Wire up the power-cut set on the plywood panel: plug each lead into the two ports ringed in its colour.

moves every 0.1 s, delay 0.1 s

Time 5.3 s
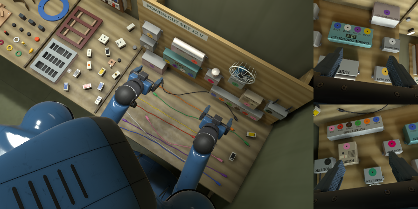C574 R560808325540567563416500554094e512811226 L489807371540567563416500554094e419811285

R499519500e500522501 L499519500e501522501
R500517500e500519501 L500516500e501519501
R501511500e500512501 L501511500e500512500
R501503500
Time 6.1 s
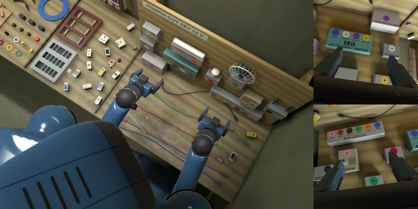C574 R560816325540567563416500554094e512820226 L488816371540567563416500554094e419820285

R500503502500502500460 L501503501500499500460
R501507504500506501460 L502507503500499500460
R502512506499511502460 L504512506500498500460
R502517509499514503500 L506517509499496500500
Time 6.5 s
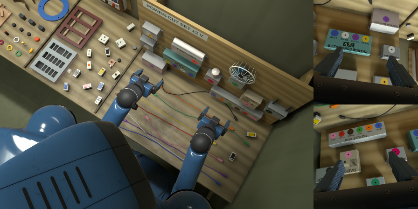C574 R560819327545568558421499561084e513820228 L489819372539567564415500552091e419820285

R502520510499517503460 L507521510499496500460
R502521511499518503460 L508523510499496500460
R502522511499518503469 L507523509499495501468
R502522510499518503500 L507523508500495501500
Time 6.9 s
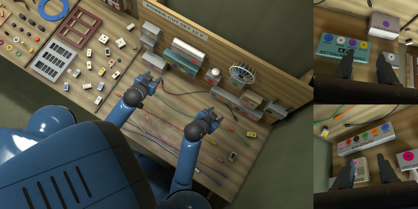C574 R561828331555571544440497580034e515820235 L493828377534568565411500546034e420820287

R501522510499519503500 L507523508500496500500
R500522510499519504500 L506523508499496500500
R500522510499518504500 L506523508499496500500
R500523510499518503500 L506524507499496500500
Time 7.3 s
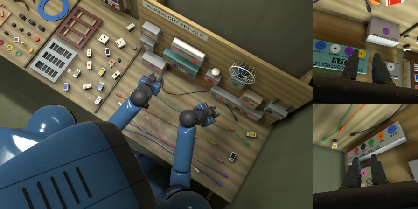C574 R562838336561574526466496594024e516819245 L496839380529569566408500540030e422820289

R500523509499519503500 L505524506499496500500
R499522509499519503500 L505523507500496500500
R499522509500518503500 L505524507500496500500
R498522509500518503500 L505524506499496500500
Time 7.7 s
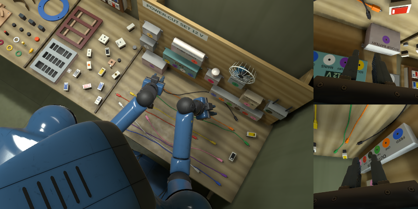C574 R562848340563577507494496600024e517817258 L498850383525569568406500534030e424820291

R498521508499518503500 L505524506499496500500
R498521509499518503500 L506523506500495500500
R498522508499519503500 L505524506500495500500
R498521508500519503500 L505524507499496500500
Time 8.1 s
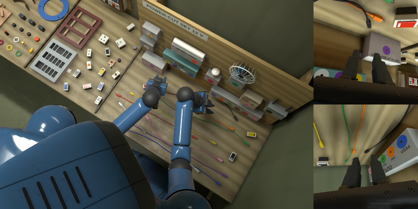C574 R561857344560579491519497598024e518813268 L500859386520570569404500528030e427820293

R498520508500518503500 L505522507499497500500
R498518507499516503500 L505520506500497501500
R498513505500511503500 L504514504500497500500
R499508503500507502500 L502509502
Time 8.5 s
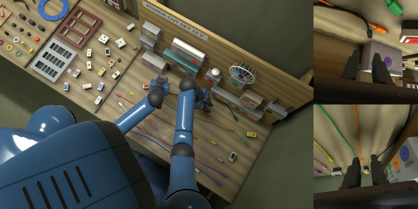C574 R560866347552582475544500590024e520804284 L502869389516570569403500523030e432819297

hold
hold
hold
hold
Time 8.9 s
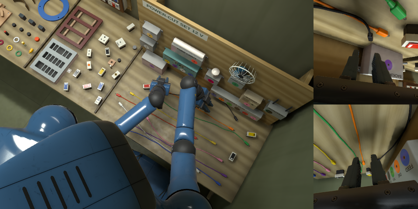C574 R560867347551582473547500588024e521803285 L503870389516570569403500523030e432819298

L500500500
hold
R500500500 L500503500
L500508500500502500500
L500515501500503500500
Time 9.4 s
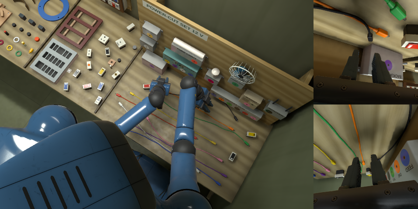C574 R560867347551582473547500588024e521803285 L503871389516570569403500523030e432819298

L501521501500504500500
L501521501500504500500
L500516500
L500509499
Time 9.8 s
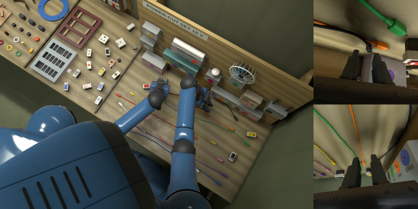C574 R560867347551582473547500588024e521803285 L503880390520570568404500528030e433819298

L500503499
hold
L500500500500500500470
hold
hold
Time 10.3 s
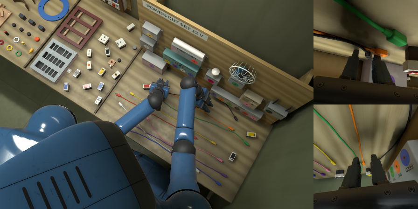C574 R560867347551582473547500588024e521803285 L503881389520570568404500528030e433819299

hold
hold
hold
L499498500
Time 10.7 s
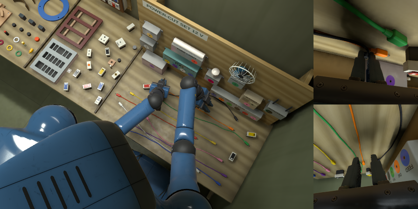C574 R560867347551582473547500588024e521803285 L503881390520570568404500528010e433819299

L499494500
L499487499
L495477494500498500500
L489468488500495500500
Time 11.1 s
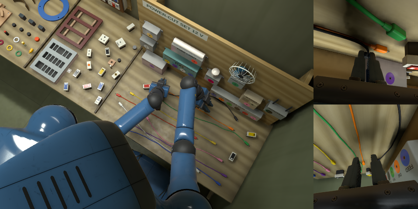C574 R560867347551582473547500588024e521803285 L503877389520570568404500528010e431820297

L483465481500494500500
L477466476500494500500
L474467474500493501500
L474468473500493501500
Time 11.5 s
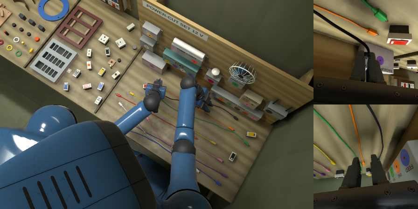C574 R560867347551582473547500588024e521803285 L494862380514571569402500520010e422820289

L474468473501494500500
L474468473501494500500
L474467474500494500500
L474466474500494500500
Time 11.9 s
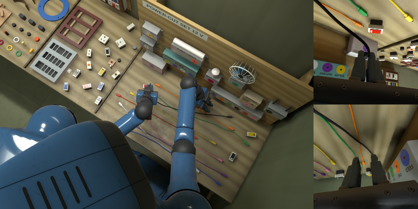C574 R560867347551582473547500588024e521803285 L484850370508570571401500512010e414819284

L473467473500493500500
L474473474500493500500
L481495482500494501500
L490517490500495501500
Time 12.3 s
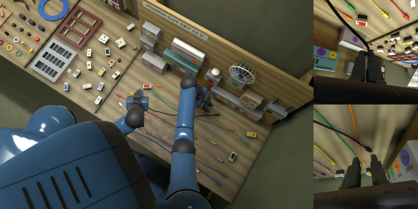C574 R560867347551582473547500588024e521803285 L472836358501570571400501501010e403817279

L496522496
L499516499
L500508500
hold
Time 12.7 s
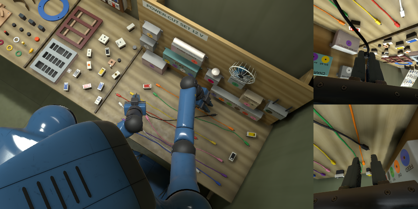C574 R560867347551582473547500588024e521803285 L470844356498570571400500498010e401817279

hold
hold
hold
R502502499500498499500
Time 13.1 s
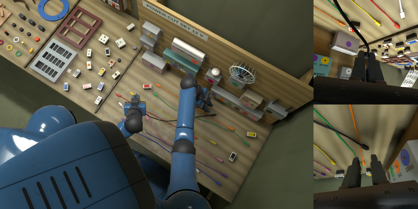C574 R560867347551582473547500588024e521803285 L470844356498570571400500498010e401817279

R504503498500495498500
R505504497500491497500
R505504497499487496500
R506506497499484495500
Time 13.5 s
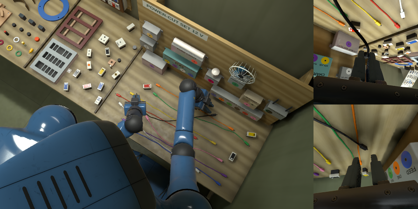C574 R562868346557579479535499594024e520806280 L470844356498570571400500498010e401817279

R507506497499483494500
R507507496499482494500
R506507497499482495500
R505506497499483495500
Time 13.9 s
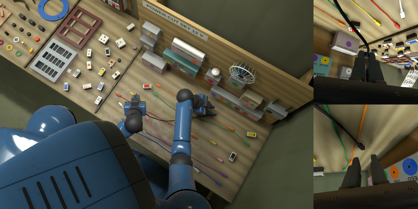C574 R565871345566575493512499599024e518811273 L470844356498570571400500498010e401817279

R505507497499485495500
R505513497500491497500
R505518498500496498500
R503517499
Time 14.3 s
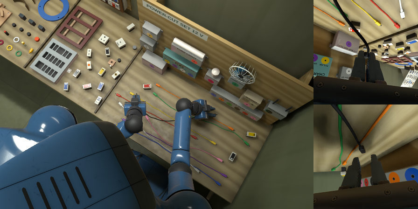C574 R567877344571571505493500600024e518814264 L470844356498570571400500498010e401817279

R502513499
R501507500
hold
hold
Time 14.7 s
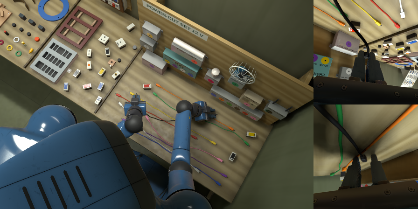C574 R568881344571570505493500600024e518814266 L470844356498570571400500498010e401817279

R499500499500500501476
hold
R500500500
hold
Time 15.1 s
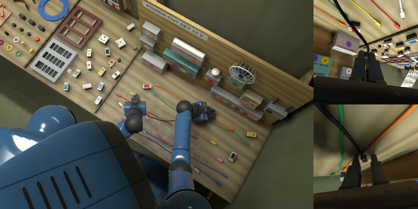C574 R568881343570571505493500600020e518814265 L470844356498570571400500498010e401817279

hold
hold
R500499500
R500493500
R501486500 L504501499500501499500
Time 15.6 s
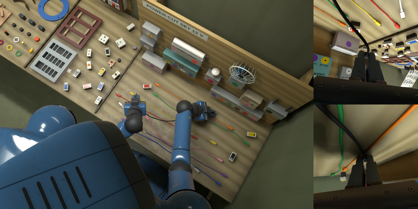C574 R568880343570571505493500600010e518814265 L470844356498570571400500498010e401817279

R503481499500496499500 L521504496500503497500
R506479496500492499500 L539507492499505495500
R511476492500490500500 L550509490499506494500
R516473491500489500500 L554509490499507493500
